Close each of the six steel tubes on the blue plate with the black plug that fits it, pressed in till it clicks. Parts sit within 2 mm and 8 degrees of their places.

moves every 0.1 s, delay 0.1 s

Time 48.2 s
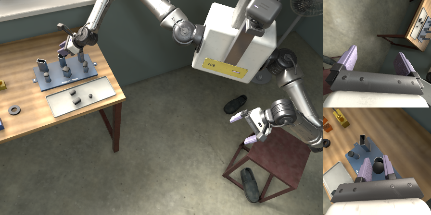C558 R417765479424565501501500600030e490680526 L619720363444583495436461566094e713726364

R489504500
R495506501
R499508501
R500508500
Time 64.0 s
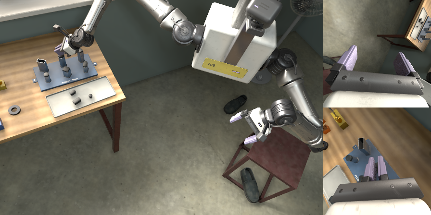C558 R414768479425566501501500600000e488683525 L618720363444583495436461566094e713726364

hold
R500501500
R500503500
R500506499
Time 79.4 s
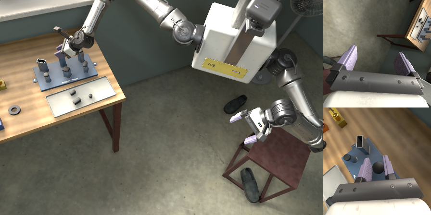C558 R414771479424565501501500600030e487684524 L618720363444583495436461566094e713726364

hold
R502506500500500499500
R504511499500500498500
R505515499
R507518499501499497500
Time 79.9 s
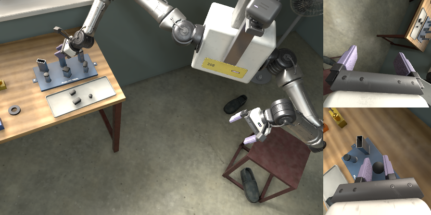C558 R414771479424565501501500600030e487684524 L618720363444583495436461566094e713726364

hold
hold
R505511499500500498500e498507500
R502505500500500499500
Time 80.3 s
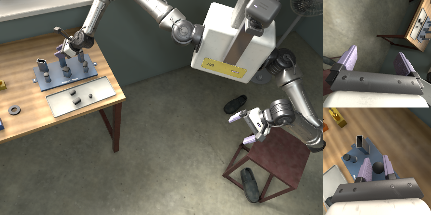C558 R414771479424565501501500600030e487684524 L617720363444583495436460566094e713726364

R501501500
R500498500500500500500
hold
hold
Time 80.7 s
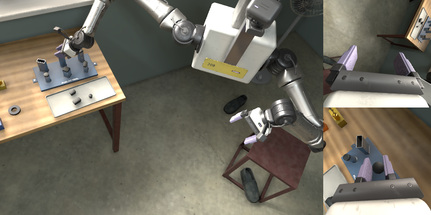C558 R414771479424565501501500600030e487685524 L619720363444583495436461566094e713726364

hold
hold
R500498500500500500512
hold
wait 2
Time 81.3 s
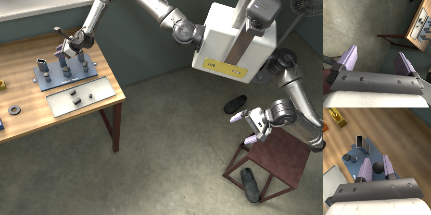C558 R414771479424566501501500600031e487685524 L619720363444583495436461566094e713725364

hold
hold
R501495499
R502485497500499500500
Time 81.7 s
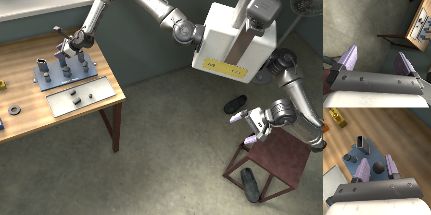C558 R414771479424565501501500600042e487684524 L618720363444583495436461566094e713725364

R506483488500495500500
R512491474500489501500
R518499461499484501497
R520504456499482501500e496509498
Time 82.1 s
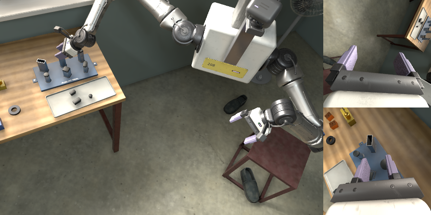C558 R418766469424565490487500599042e488682524 L618720363444583495436461566094e713726364

R521506456500482501500e494512496
R521508456500482501500
R522509456499482501500
R522511455499481501500
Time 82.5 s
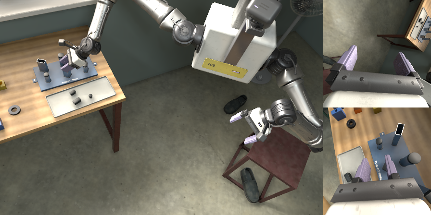C558 R427769451429564471462500593039e485686522 L618720363444583495436461566094e713726364

R522512455499481501500
R523513454499482501500
R522514456499483501500
R521515459500484501500
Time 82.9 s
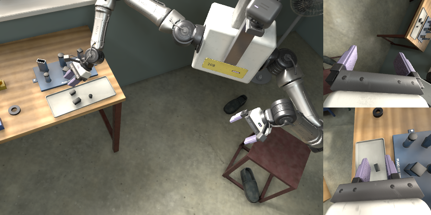C558 R437774432438562452440501580039e480692515 L618720363444583495436461566094e713726364

R518513467500486501500
R513509476500490500500
R508505485499494500500e497510496
Re499506499
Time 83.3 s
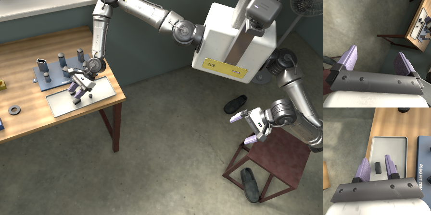C558 R442778422445562443428500570039e477697510 L618720363444583495436461566094e713726364

hold
hold
hold
R500508500500500500497
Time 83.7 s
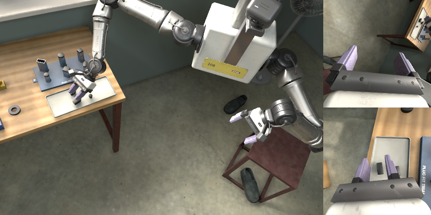C558 R443778421445561443428500569039e477697510 L618720363444583495436461566094e713726364

R499515500
R500520500
R500519500
R500517501
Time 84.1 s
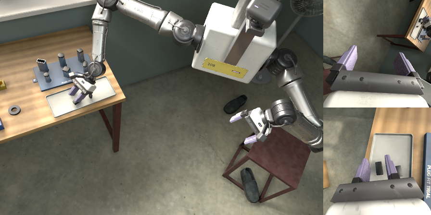C558 R443784421445561443428500569036e476700508 L618720363444583495436461566094e713726364

R500512501501500500500
R500506500
hold
hold
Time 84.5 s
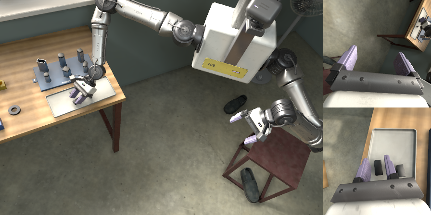C558 R442788421445562443428500569036e475702505 L618720363444583495436461566094e713726364

R500500501500500500464
hold
R500500500
hold
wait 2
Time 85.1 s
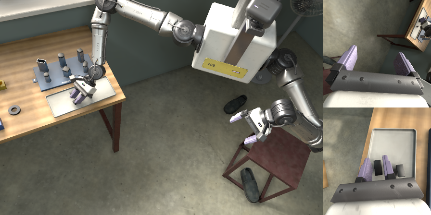C558 R442788421445562443428500569024e475702505 L618720363444583495436461566094e713726364

hold
hold
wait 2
R497488503500502500500
R493475507500505500500
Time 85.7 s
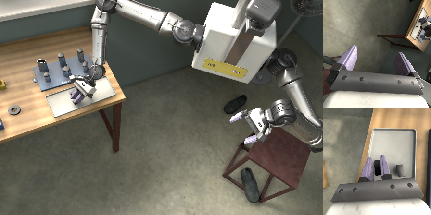C558 R442788421445562443428500569018e475701506 L618720363444583495436461566094e713726364

R485463515500510500500
R479459521500513500500e512481523
R473463527500517500500e511482519
R469471531500519500500e509486514
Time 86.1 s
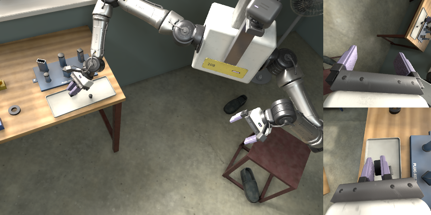C558 R437775427439562451437500578018e478695512 L618720363444583495436461566094e713726364

R466482534500520500500
R465490535500520500500
R465495536500521500500
R466497537500521501500
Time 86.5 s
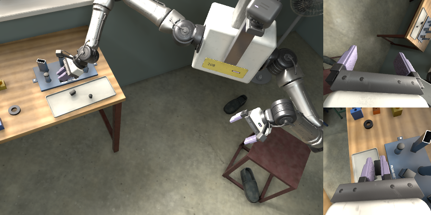C558 R423766440428562469461500592018e481690516 L618720363444583495436461566094e713726364

R466498536500520501500
R467498536500520500500e499503499
R468498534500519500500
R471498531500518500500
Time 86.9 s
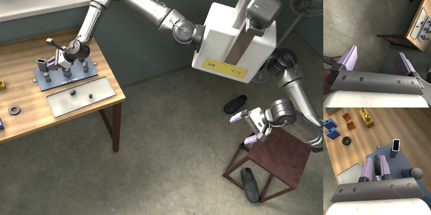C558 R409765455422561491489500599018e481690516 L618720363444583495436461566094e713726364

R478499525501514500500
R486499516501509500500
R493499508500505500500
hold
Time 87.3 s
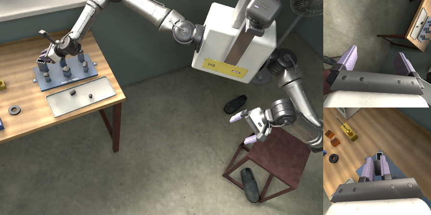C558 R399765466422562509511500599018e480691514 L618720363444583495436461566094e713726364

hold
hold
R491501501
R483502502
